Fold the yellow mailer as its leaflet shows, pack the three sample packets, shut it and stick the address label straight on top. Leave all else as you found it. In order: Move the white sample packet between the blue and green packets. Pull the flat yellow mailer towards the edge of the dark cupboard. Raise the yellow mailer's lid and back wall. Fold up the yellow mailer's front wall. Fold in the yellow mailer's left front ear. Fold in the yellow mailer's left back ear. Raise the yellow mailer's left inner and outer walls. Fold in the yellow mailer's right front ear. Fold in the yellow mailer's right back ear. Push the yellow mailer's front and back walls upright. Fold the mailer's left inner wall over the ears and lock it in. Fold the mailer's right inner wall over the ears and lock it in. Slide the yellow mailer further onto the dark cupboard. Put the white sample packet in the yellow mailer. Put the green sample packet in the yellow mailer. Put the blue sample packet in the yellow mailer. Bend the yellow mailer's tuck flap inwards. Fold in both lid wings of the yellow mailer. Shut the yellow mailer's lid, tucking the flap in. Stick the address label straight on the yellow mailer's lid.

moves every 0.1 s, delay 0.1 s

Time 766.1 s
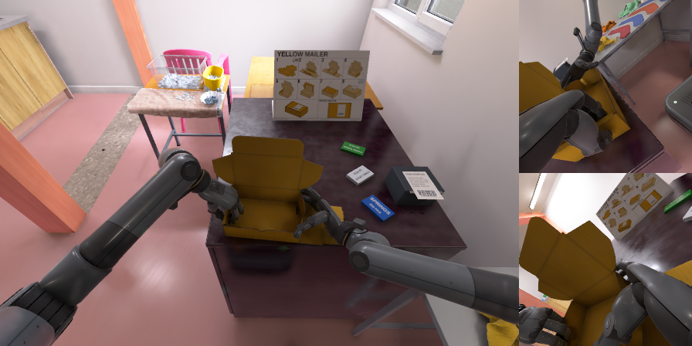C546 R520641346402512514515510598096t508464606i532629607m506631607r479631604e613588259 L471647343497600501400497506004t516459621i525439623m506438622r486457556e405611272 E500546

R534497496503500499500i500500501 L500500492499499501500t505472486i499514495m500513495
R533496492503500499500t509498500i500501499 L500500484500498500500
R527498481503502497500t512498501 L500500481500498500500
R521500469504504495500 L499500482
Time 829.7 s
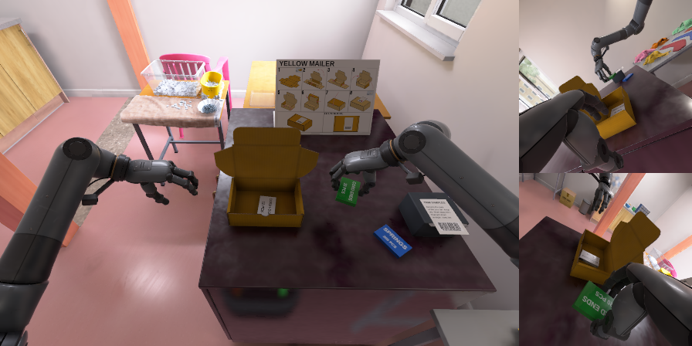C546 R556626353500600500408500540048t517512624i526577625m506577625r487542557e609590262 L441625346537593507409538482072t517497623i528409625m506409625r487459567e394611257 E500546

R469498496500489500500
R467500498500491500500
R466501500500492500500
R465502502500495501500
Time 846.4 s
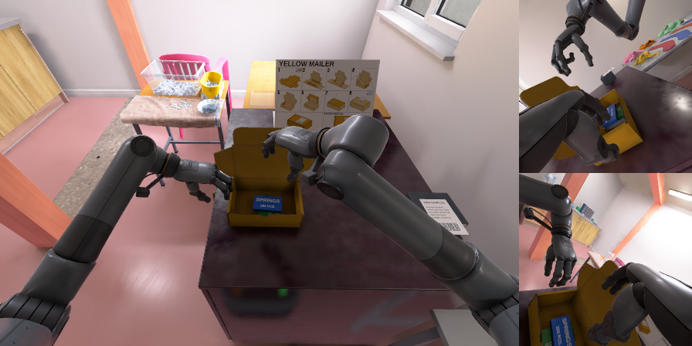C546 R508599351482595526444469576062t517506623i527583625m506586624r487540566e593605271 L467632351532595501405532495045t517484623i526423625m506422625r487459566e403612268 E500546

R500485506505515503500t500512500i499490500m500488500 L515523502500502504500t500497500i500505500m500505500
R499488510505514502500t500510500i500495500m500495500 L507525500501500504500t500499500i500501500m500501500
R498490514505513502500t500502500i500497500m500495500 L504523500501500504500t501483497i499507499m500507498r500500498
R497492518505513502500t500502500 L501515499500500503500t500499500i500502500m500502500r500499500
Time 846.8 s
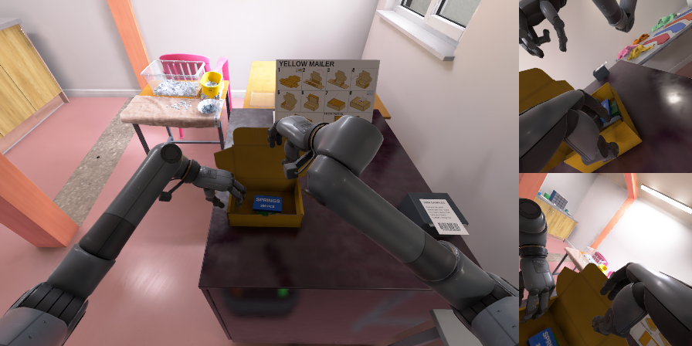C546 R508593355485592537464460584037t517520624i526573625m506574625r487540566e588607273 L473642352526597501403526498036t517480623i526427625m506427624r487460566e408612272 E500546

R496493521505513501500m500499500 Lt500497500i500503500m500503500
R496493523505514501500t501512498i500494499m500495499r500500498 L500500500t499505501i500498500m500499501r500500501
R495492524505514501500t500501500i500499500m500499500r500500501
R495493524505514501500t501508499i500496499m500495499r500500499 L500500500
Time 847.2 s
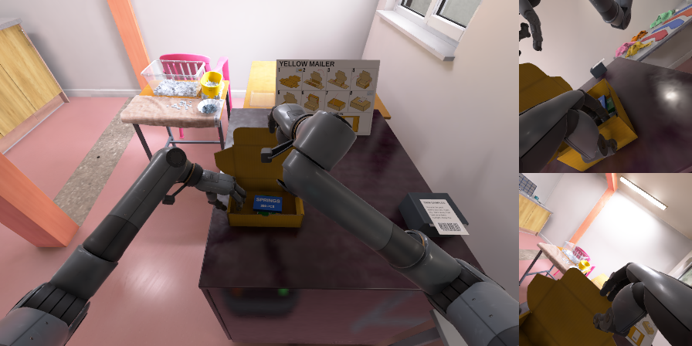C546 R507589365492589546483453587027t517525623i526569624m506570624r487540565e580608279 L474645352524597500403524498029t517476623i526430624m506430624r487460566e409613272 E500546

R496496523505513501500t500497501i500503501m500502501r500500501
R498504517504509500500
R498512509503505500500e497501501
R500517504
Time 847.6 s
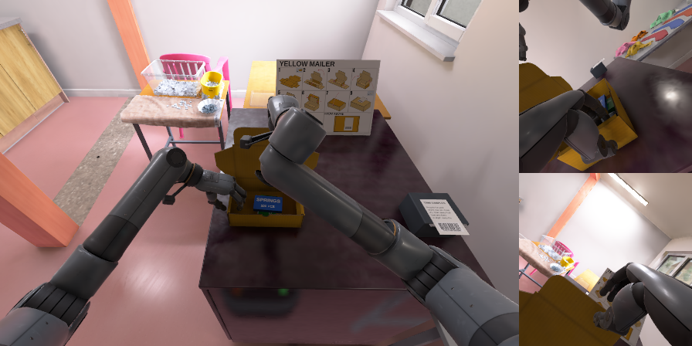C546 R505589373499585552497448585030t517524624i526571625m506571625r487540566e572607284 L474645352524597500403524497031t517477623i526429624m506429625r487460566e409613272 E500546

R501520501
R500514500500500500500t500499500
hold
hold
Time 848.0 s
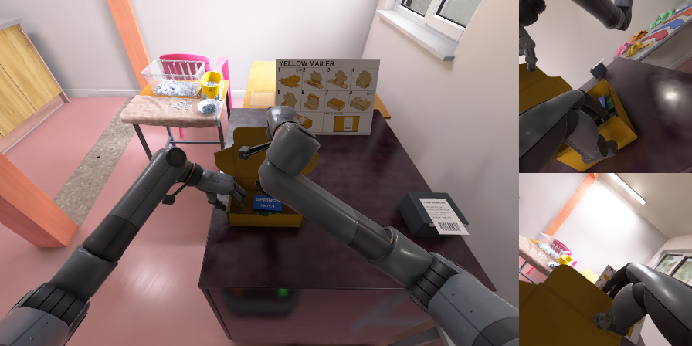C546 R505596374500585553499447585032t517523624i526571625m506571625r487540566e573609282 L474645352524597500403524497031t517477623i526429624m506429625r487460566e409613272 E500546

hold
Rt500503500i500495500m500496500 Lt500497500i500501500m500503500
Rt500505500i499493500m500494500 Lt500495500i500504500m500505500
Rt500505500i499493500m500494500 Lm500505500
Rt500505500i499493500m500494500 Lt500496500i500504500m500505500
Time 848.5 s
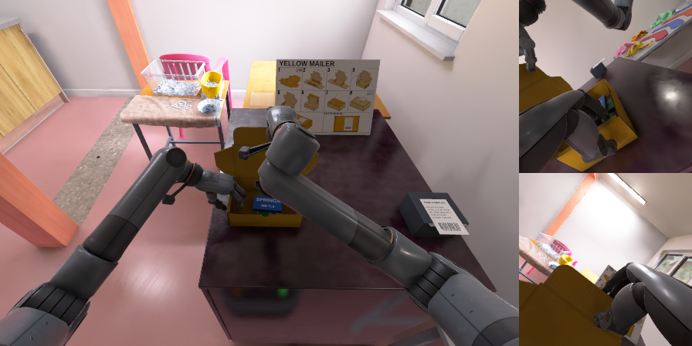C546 R505596374500585553499447585026t517525624i525567625m506568625r487540566e573609282 L474645352524597500403524497027t517475623i526430624m506432625r487460566e409613272 E500546

Rt500504500i499493500m500494500 Lt500497500i500504500m500505500
Rt500504500i499492499m500494499 Lt500497500m500505500
Rt500505500i499492499m500494499 Lt500497500i500504500m500505500
Rt500505500i499493500m500494500 Lt500497500i500504500m500505500
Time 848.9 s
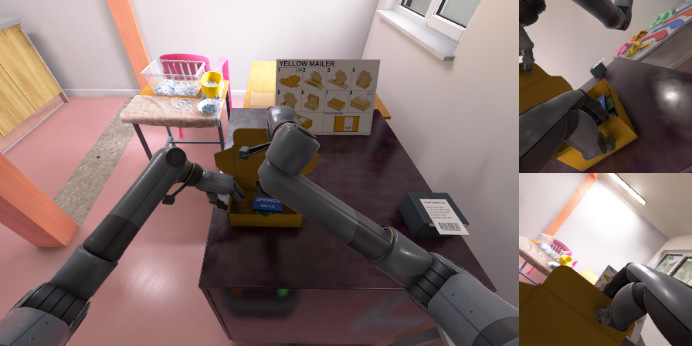C546 R505596374500585553499447585013t517530624i525559625m506560625r487540566e573609282 L474645352524597500403524497017t517470623i525435624m506438625r487460566e409613272 E500546

Rt500505500i500495500m500495500 Lt500496500i500504500m500505500
Rt499500500i500499499m500495500 Lt500501500i500504500m500505500
Rt500507498i499493498m500498499 Li500504500m500501500
Rt502520493i499488496m500493496r500500498 Li500504500
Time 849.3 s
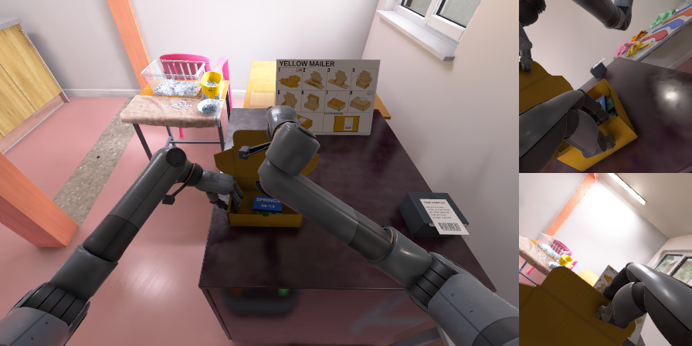C546 R505595374500585553499447585004t517533624i524554625m506554625r487540566e573609282 L474645352524597501403524498010t517469624i525440624m506443625r487460566e409613272 E500546

Rt504531486i499483492m500489492r500500497 Li500504500
Rt505533484i499482491m500488493r500500497 Li500504500
Ri499482492r500500497 Li500505500
Rt505531485r500500497 Lt501494499i500502499m500504498
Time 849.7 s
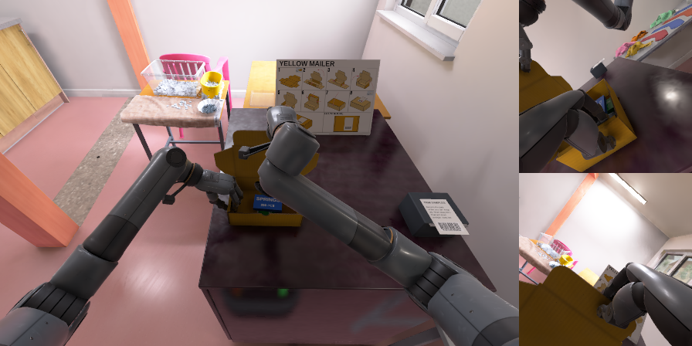C546 R505596374499585552499448585000t517537623i524551624m506551623r487540564e573609282 L474645352524597500403524498010t517470623i524444625m506443625r487460566e409613272 E500546

Rm500488493r500500497 Lt502481494i499508496m500510495r500500498
Rr500500497 Lt503471488i499513493m500514492r500500497
Lt504469487i499515493m500515492r500500497
Rr500501498 Li499516493m500516492r500500497
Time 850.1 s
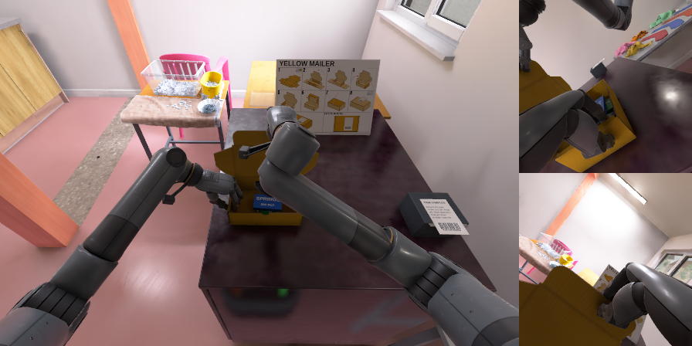C546 R505596374499585552499448585000t517537623i524551625m506551623r487540560e573609282 L474645352524597500403524498004t517466623i524446624m506445624r487460565e409613272 E500546

Lr500500497
Lm500516491r500500497
Rr500501498 Lr500500497
R501500499502500500500
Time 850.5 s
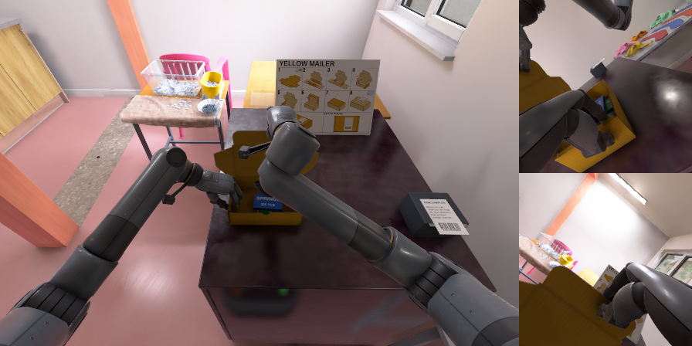C546 R505596374499585552499448585000t516537623i524551625m506551623r487541558e573609282 L474645352524597500403524498004t516466623i524446624m506445625r487460560e409613272 E500546

R501500497507501500500 Lr500499498
R501501494513501500500
R501502493516500500500
R501503493517500500500 Lr500499498
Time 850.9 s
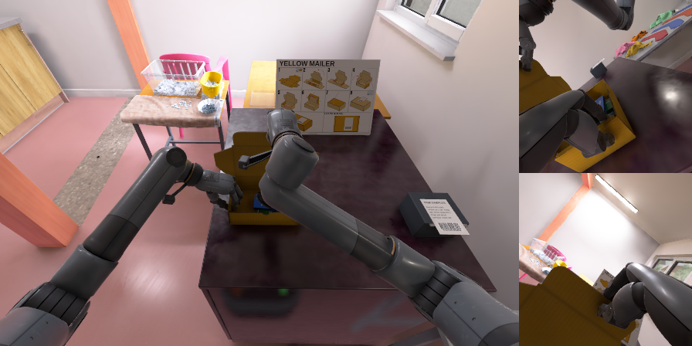C546 R505596373500578563499437578000t516537623i524551625m506551623r487542556e574611279 L474645352524597501403524498004t516465623i524446624m506445625r487459558e409613272 E500546

R501503493518500500500e512506483
R501504492518500500500e512505484
R500504492518500500500e509505485
R500504492518500500500
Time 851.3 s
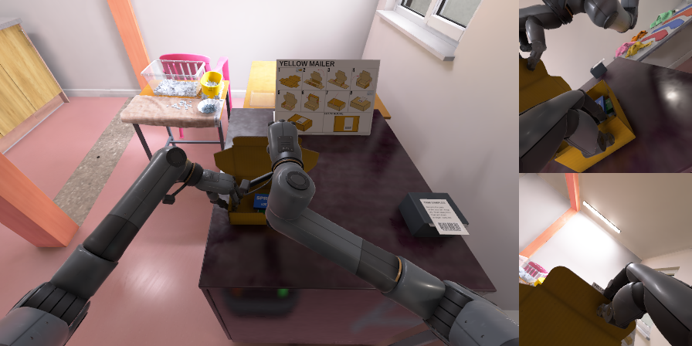C546 R505597370499560580500420560000t516536623i524551625m506551623r487542556e579614272 L474645352524597501403524498004t516465623i524446624m506445625r487458556e409613272 E500546

R501505492517500500500
R501506492516500500500
R501507491515500500500
R501508491515500500500
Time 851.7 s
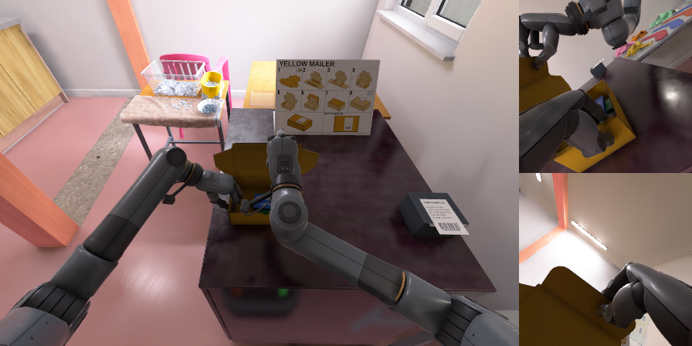C546 R505598366499539592500408539000t516537623i524551625m506551623r487542556e581616267 L474645352524597501403524498004t516465623i524445624m506445624r487458556e409613272 E500546

R501509491514500500500
R501510491513500500500
R501512491510500500500
R501513492508500500500
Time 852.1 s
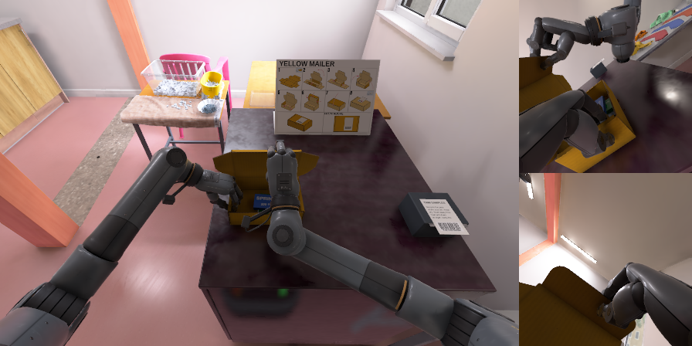C546 R505601362499521598499402521000t516537623i524551625m506551623r487542556e583615265 L474645352524597500403524498004t516465623i524445624m506445624r487458556e409613272 E500546

R501515494505500500500
R501517496503501500500
R501518498
R501518500
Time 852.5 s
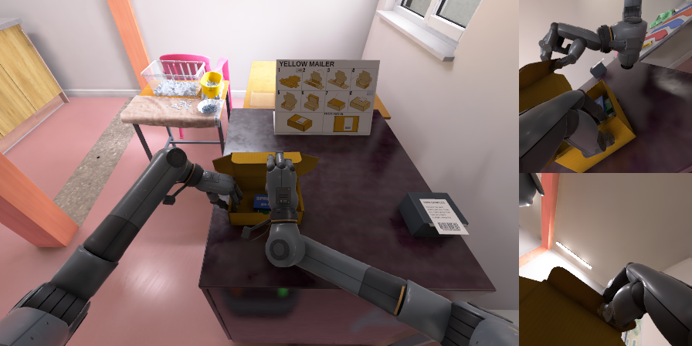C546 R505606359499513599500401513000t517538623i524551625m506552623r487542556e583616265 L474645352524597500403524498004t516465623i524445624m506445624r487458556e409613272 E500546

R501514502499500500500
hold
hold
hold
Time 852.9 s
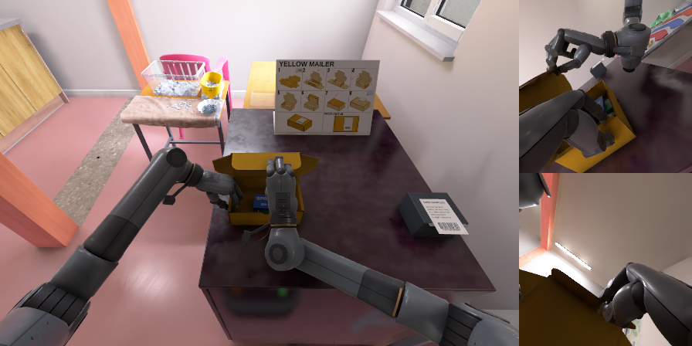C546 R505609359499512599500401512000t517537623i524551625m506552623r487542556e582616265 L474645352524597501403524498004t516465623i524445624m506445624r487458556e409613272 E500546

R501503502t503516494i499490496m500494497
R501501501t500499500i500499500m500499500
R501500501i500501500m500501500
R501498500t500499500i500502500m500502500
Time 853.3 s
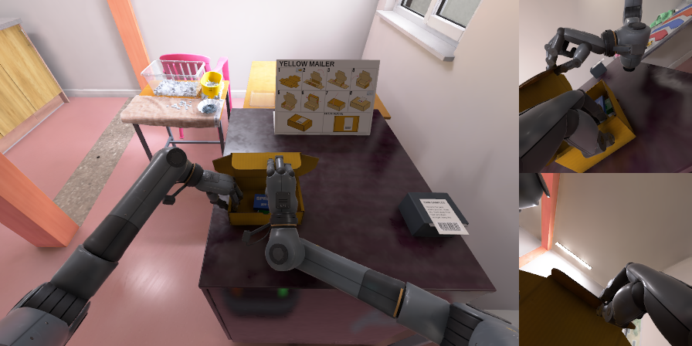C546 R505609358499513599499401513000t517536623i524553626m506553623r487542556e582616264 L474645352524597500403524498004t516465623i524445624m506445624r487458556e409613272 E500546

R501496498t500498500i500502500m500502500
R501495495t500498500i501506501m500502500
R502492485t500492500i501513499m500509500r500499504
R503489476t500488500i502516497m500515501r500498506e512498489
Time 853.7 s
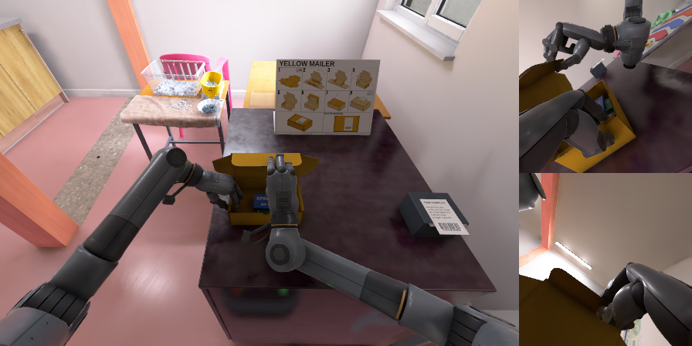C546 R505606356499514599500401514006t516534623i524555626m506556623r487542556e583616263 L474645352524597500403524498004t517465623i524446624m506445624r487458556e409613272 E500546

R506489474498499500500i502521495m500516500r500498506
R510491478496497500500i502518496m500511501r500500506
R516493486492495500500i500504501m500503501r500500504
R522496492488493500500i500495502m500499500r500500503
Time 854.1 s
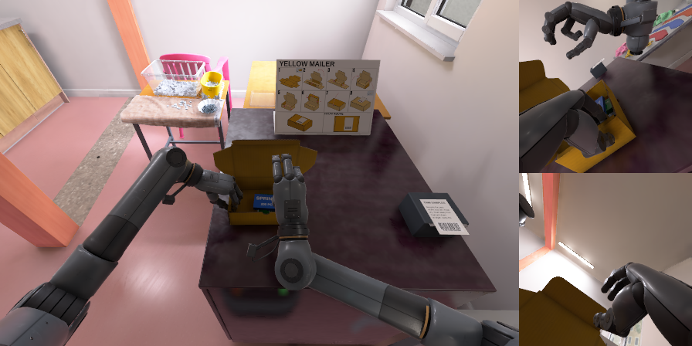C546 R508602346496519598499402519037t516523623i526578622m506573624r487540564e590615257 L474645352524597500403524498004t517466623i524446624m506445624r487458556e409613272 E500546

R525498495486491500500i499493502m500498500
R526499497485491500500
R525499498485491500500m500499500
R525499498485491500500
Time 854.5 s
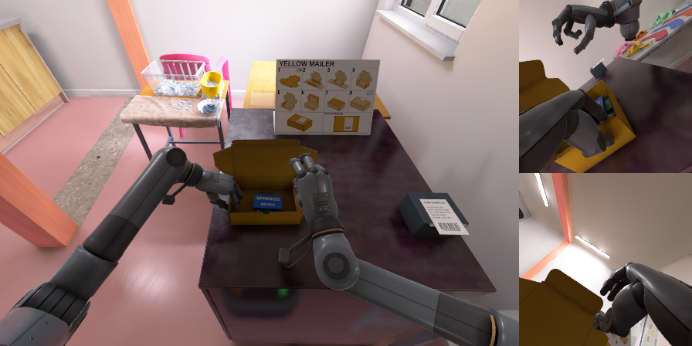C546 R519602344483540590495409540033t516522623i526571624m506572625r487540566e605604249 L474645352524597500403524498004t517466623i524446624m506445624r487458556e409613272 E500546

R524499499486492500500e529455490
R522499500487493501500
R520500501488494503500
R519501503488496505500
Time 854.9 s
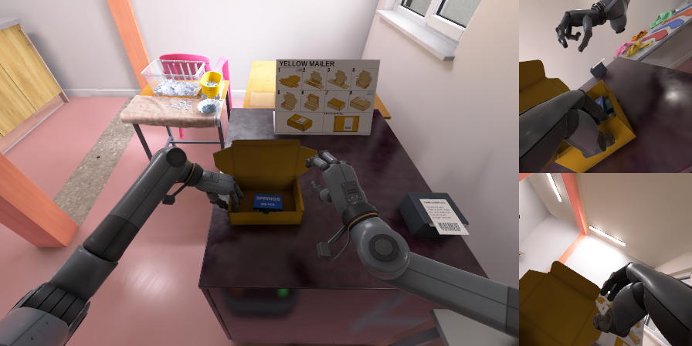C546 R528603343472558577489419558033t516522623i526571624m506571624r487540566e617585244 L474645352524597500403524497004t517466623i524446624m506445624r487458556e409613272 E500546

R517503507489499507500
R515504509490502510500
R514505512491504512500
R512506513492506513500e499504501
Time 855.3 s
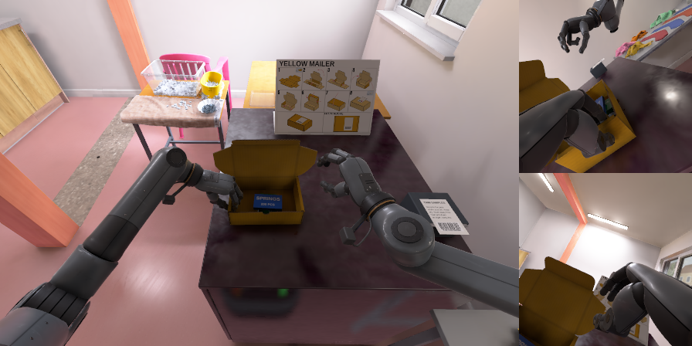C546 R535604346463566566499429570033t516522623i526571624m506571624r487540566e621575242 L474645352524597500403524497004t517466623i524446624m506445624r487458556e409613272 E500546

R511506514492507514500
R510507514492508514500
R509507513493508514500
R509507513493508514500
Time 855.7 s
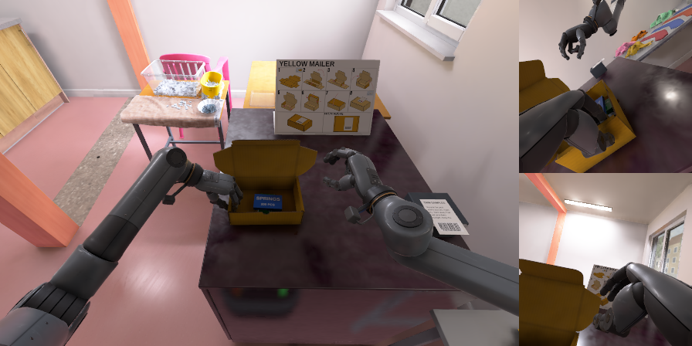C546 R540607352456565562521440578033t516522623i526571624m506571624r487540566e620579242 L474645352524597500403524497004t517466623i524446624m506445624r487458556e409613272 E500546

R509507513493507514500
R510507514493507514500e497507505
R510506514492508514500
R510506514492508514500
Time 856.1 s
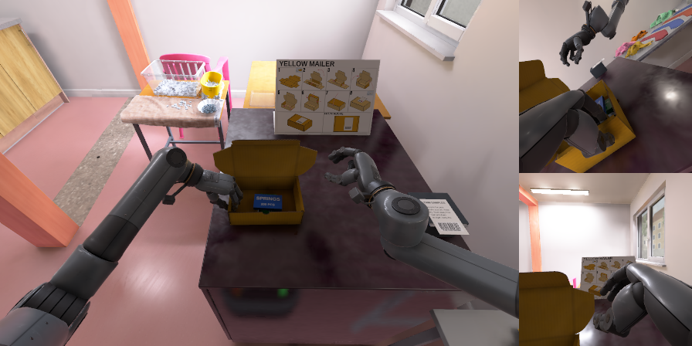C546 R544610358448561560541456580033t516522623i526571624m506571624r487540566e618583244 L474645352524597500403524497004t517466623i524446624m506445624r487458556e409613272 E500546

R509507513493507514500
R509507513493507514500
R509507513493508514500
R510507513493508514500
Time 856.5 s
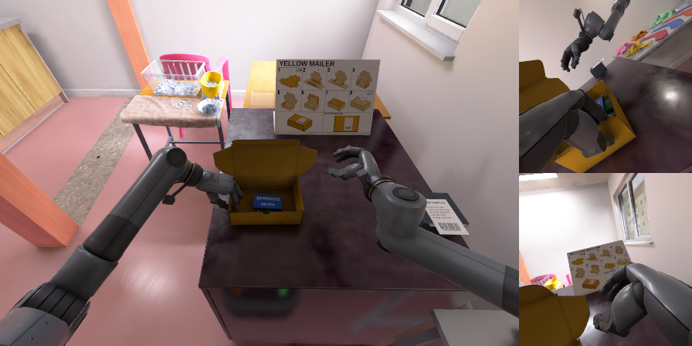C546 R548613364442556559558477578033t516522623i526571624m506571624r487540566e616587246 L474645352524597500403524497004t517466623i524446624m506445624r487458556e409613272 E500546

R509506513492507514500e498501508
R508506512493507512500
R505504507496504507500
R502501502
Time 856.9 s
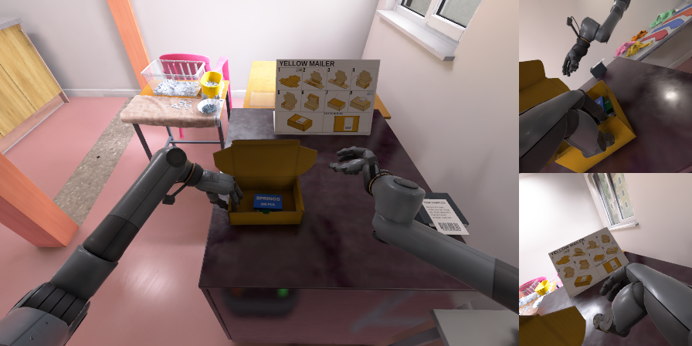C546 R551616370438550560568497573033t516522623i526571624m506571624r487540566e615589249 L474645352524597500403524497004t517466623i524446624m506445624r487458556e409613272 E500546

R501499500500501500500
hold
R499500500500500500500
R499500501500499500500 Lt504478491i499512495m500512493r500499500
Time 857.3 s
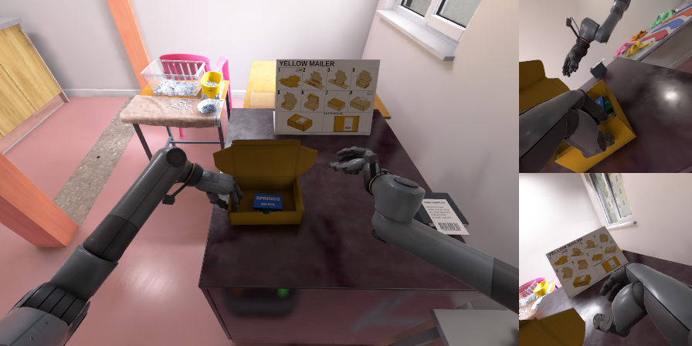C546 R552616370438550560569498573033t516522623i526571624m506571624r487540566e614589249 L474645352524597500403524498004t517466623i524446624m506445624r487458556e409613272 E500546

R495503507499494500500 Lt501492498i500504499m500504498r500499500
R489505513499490500500 Lt500501500i500499500m500499500r500501500
R485504513500491501500 Li500499500m500499500r500501500
R483503509500493501500 L500498500t500501500i500498500m500498500
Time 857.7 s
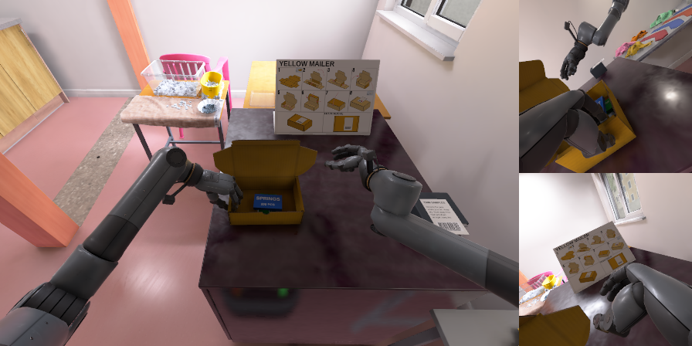C546 R548617374432550553561499579033t516522623i526571624m506571624r487540566e614589252 L474645352524597501403524498007t517468623i524444625m506444625r487458556e409613272 E500546

R481501504 L499489500500499498500t500502500i500498500m500498500
R480500501e494504511 L497480501500498496500t500505500i501493500m500493500r500500502
R480499500 L497478501500497496500t500511500i501488500m500488500r500501505
R481500500 L496481501499497496500t500509500i501488500m500489500r500501507
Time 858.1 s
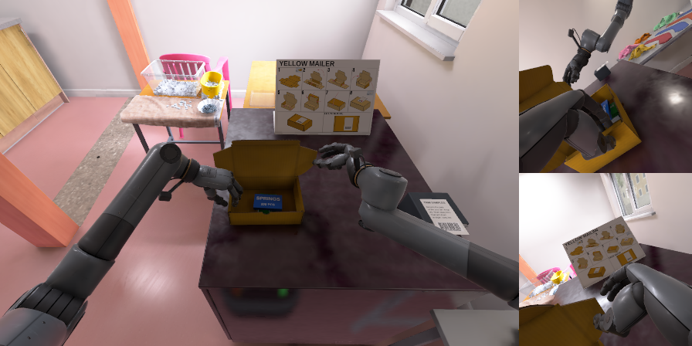C546 R540618376429550550558499582033t516522623i526571624m506571624r487540566e611591258 L473639352528596501404528495016t517471623i525439625m506438625r487458557e408613272 E500546

R488500500 L494485502498495495500t500504500r500501506
L491488503497492494500r500501505
L489490503496490494500
L488492503495489493500r500500502
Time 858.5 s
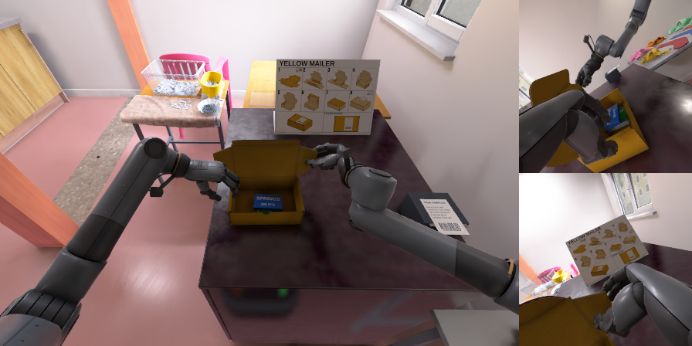C546 R535618375429550550558499582033t516522623i526571624m506571624r487540566e609593260 L470632353535594501407535485032t517478623i526429625m506430625r487460565e407613270 E500546

L488493503494488493500
L488493504495488494500
L488494503495489494500
L488495503495489494500
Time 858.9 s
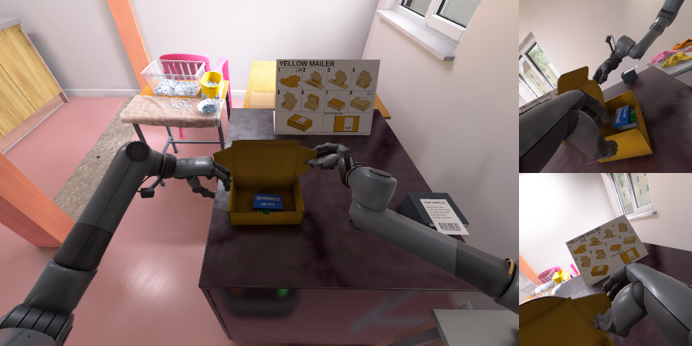C546 R536618376429550550558499582033t516522623i526571624m506571624r487540566e609593260 L465629355544590501416541466032t517477623i526429625m506429625r487460566e405614265 E500546

L488495503495489494500
L488494503495489494500
L489494503495490494500
L490495503496490495500
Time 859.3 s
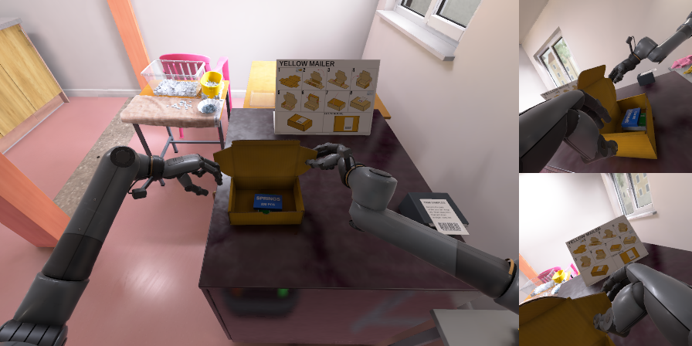C546 R536618376429550550558499582033t516522623i526571624m506571624r487540566e609593260 L460626356552585502427546449032t517477623i526429625m506429625r487460566e404616261 E500546

L492496502496491495500
L494496502496492495500
L495497503496492496500
L494497504496491495500
